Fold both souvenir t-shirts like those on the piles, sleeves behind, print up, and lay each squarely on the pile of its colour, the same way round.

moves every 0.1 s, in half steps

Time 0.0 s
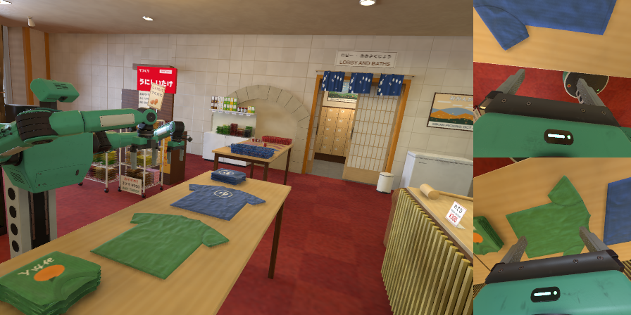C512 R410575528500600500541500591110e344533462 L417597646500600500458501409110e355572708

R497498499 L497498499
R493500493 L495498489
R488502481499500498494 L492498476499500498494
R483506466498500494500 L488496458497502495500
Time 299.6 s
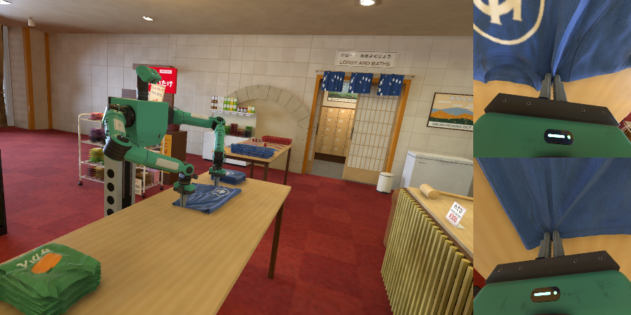C512 R443646596500600500594500465006e374561541 L481647698500600500406500535006e470542775

hold
R497504499500500500495 L499504503500500500495
hold
hold
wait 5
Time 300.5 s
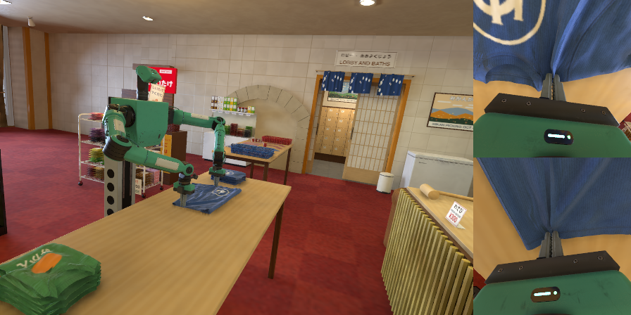C512 R443646596501600500594500465002e374561541 L481647698500600499406500535003e470542775

R497496499 L499496503
R499486498 L499486503e502486496
R502474499 L501474502e502482499
R503462498 L503462498
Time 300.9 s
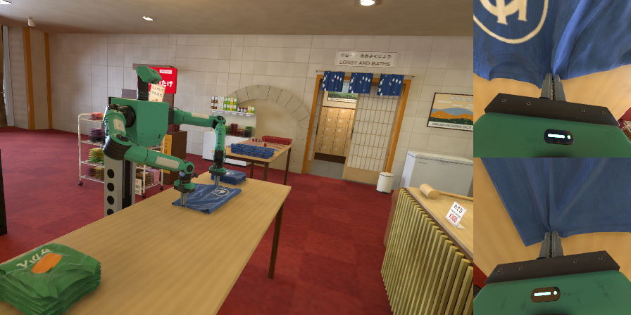C512 R444643596500600500594500465002e374560540 L482644698500600500406500535003e470539775

R505454497 L506454498
R507450496e507470496 L508448497
R511448495e511470498 L512448497
R516448495 L516448495
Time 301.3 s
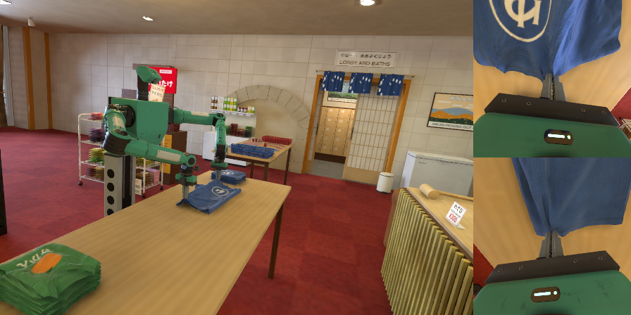C512 R446632595500600500594500465002e374554539 L484633697500600500406500535003e470534777

R519450493 L519450493
R522450491 L521452492
R525452491 L524454492
R527456490 L527454490e503478489
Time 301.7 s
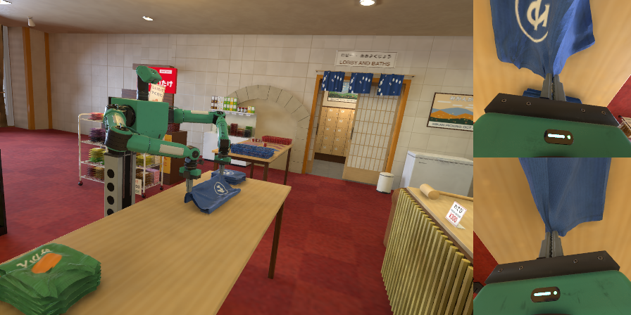C512 R451622593500600500594500465002e376550539 L490623696500600500406500535003e470530778

R529458489 L529458489e503476486
R530460488499500498500 L530460488501500497500e503482486
R534462486498500497500 L532460487
R536464486 L534464486499500498500
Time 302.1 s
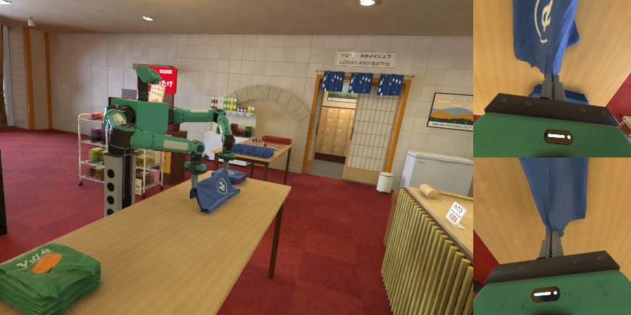C512 R458614590501600500594499465002e379546540 L497614693501600500406501535003e470526775

R538466485498500497500 L538466485498500497500
R540468484498502497500 L541468483
R540472484500500496500 L541472483500500496500
R540476484500500496500 L540476484498500494500
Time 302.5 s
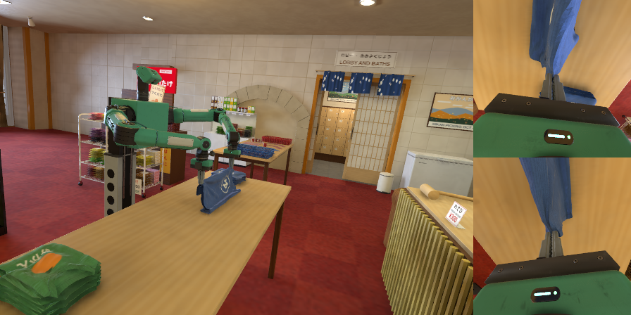C512 R467608586504600499593496465002e383544542 L506608689504600499406504535003e471524772

R541478483497500495500 L541476483e508492471
R543478482497500495500 L543478485497500495500
R540482484498500494500 L540484484497500495500
R534488486498500494500 L533490489498500494500
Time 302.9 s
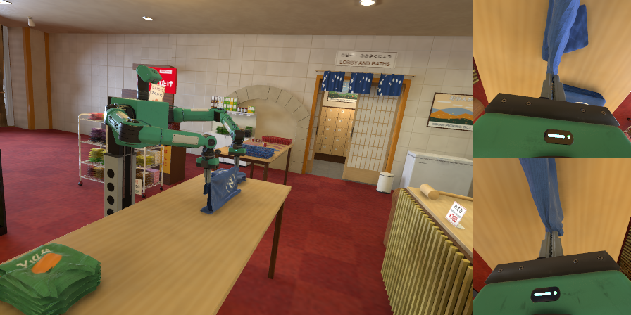C512 R477604583507600498593493464002e388542545 L515605686507600497407507535003e472523768

R527490490 L526488488
R517492494 L516492492
R505494497499500498500 L508496497499500498500
hold
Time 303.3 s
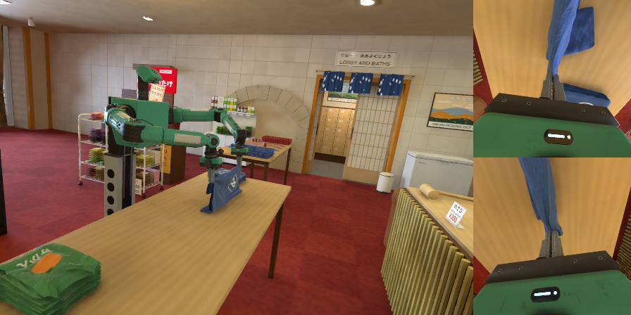C512 R480603581509600497593491465002e390541546 L519604684508600497407509535003e473523765

hold
hold
hold
R500500500
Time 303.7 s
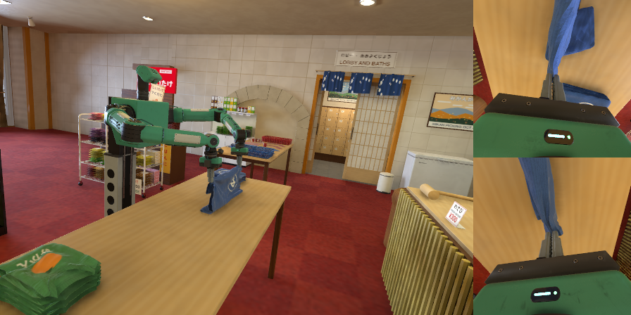C512 R480603581509600497593491465002e390541546 L519604685508600497407509535003e473523766

hold
hold
hold
hold
hold
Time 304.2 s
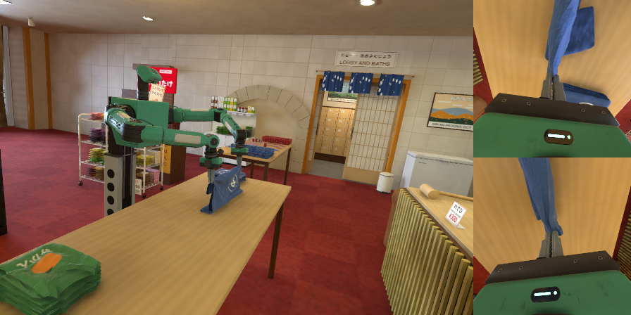C512 R480603581509600497593491465002e390541546 L519604685508600497407509535003e473523766

hold
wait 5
R492500503 L492500503
R489504505 L489504505
R484506505499500498500 L484508505499500498500
